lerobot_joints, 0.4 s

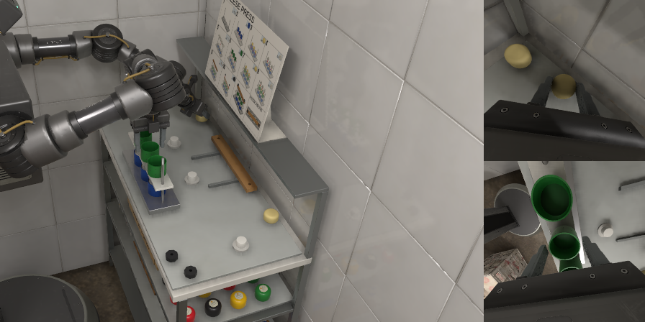R joints 114 13 -108 109 -70 19 -81, 474 -94 154, 0 0 -100, 100 -7 0, 67. L joints 93 -1 -124 51 -58 -20 -8, 778 164 49, 62 30 -73, 43 -90 0, 46. Torso joints 719. Base. Camera -50 -1458 1219, 43 67 -60, 88 -47 9
{"right_j1.pos": 114.5, "right_j2.pos": 13.4, "right_j3.pos": -108.4, "right_j4.pos": 109.3, "right_j5.pos": -70.3, "right_j6.pos": 18.6, "right_j7.pos": -80.5, "right_grip.pos": 61, "left_j1.pos": 92.6, "left_j2.pos": -0.8, "left_j3.pos": -123.6, "left_j4.pos": 51.1, "left_j5.pos": -58.3, "left_j6.pos": -20.2, "left_j7.pos": -7.8, "left_grip.pos": 42, "t1.pos": 719.2, "forward.pos": 0.0, "left.pos": 0.0, "turn_left.pos": 0.0}

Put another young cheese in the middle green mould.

{"right_j1.pos": 119.9, "right_j2.pos": 16.6, "right_j3.pos": -112.0, "right_j4.pos": 107.0, "right_j5.pos": -67.9, "right_j6.pos": 23.6, "right_j7.pos": -76.3, "right_grip.pos": 58, "left_j1.pos": 98.5, "left_j2.pos": 0.3, "left_j3.pos": -119.9, "left_j4.pos": 67.4, "left_j5.pos": -63.3, "left_j6.pos": -24.0, "left_j7.pos": -2.5, "left_grip.pos": 40, "t1.pos": 719.4, "forward.pos": 0.0, "left.pos": 0.0, "turn_left.pos": 0.0}
